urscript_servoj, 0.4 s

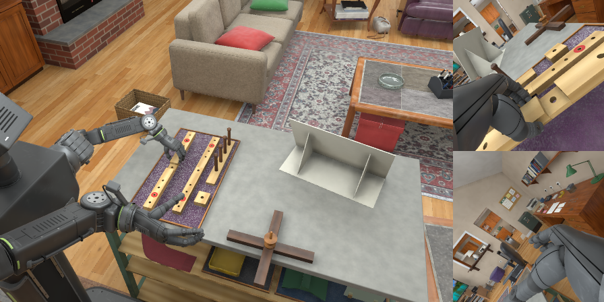R joints 139 24 -117 117 -144 64 26, 559 23 537, 68 73 -1, 72 -68 -15, 81, tips 13 -10 103, 18 89 104, 3 90 105, -11 90 102, -24 88 86. L joints -50 31 63 99 91 -63 -49, 206 586 69, 13 -8 -99, -99 0 -13, 31, tips 13 -18 104, 17 -62 105, 3 -62 105, -10 -62 102, -23 -59 91. Torso joints 811. Base. Camera 797 -399 1165, -25 69 -68, 94 33 -1
servoj([2.4205, 0.4215, -2.0481, 2.0442, -2.5145, 1.1229, 0.4579]) # right
rq_move(0) # right
set_thumb([0.013, -0.010, 0.103]) # right
set_index([0.018, 0.089, 0.104]) # right
set_middle([0.003, 0.090, 0.105]) # right
set_ring([-0.011, 0.090, 0.102]) # right
set_little([-0.024, 0.088, 0.086]) # right
servoj([-0.8642, 0.5419, 1.0932, 1.7192, 1.5969, -1.1024, -0.8631]) # left
rq_move(157) # left
set_thumb([0.013, -0.018, 0.104]) # left
set_index([0.017, -0.062, 0.105]) # left
set_middle([0.003, -0.062, 0.105]) # left
set_ring([-0.010, -0.062, 0.102]) # left
set_little([-0.023, -0.059, 0.091]) # left
set_torso([0.811])
set_base([0.000, 0.000, 0.0000])

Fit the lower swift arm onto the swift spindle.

servoj([2.4200, 0.4200, -2.0480, 2.0430, -2.5140, 1.1231, 0.4578]) # right
servoj([-0.9217, 0.4767, 1.1351, 1.8633, 1.5872, -1.1138, -0.7915]) # left
rq_move(203) # left
set_thumb([0.013, -0.042, 0.097]) # left
set_index([0.017, -0.048, 0.102]) # left
set_middle([0.003, -0.055, 0.104]) # left
set_ring([-0.011, -0.060, 0.102]) # left
set_little([-0.023, -0.059, 0.092]) # left
set_base([0.000, 0.000, -0.0003])
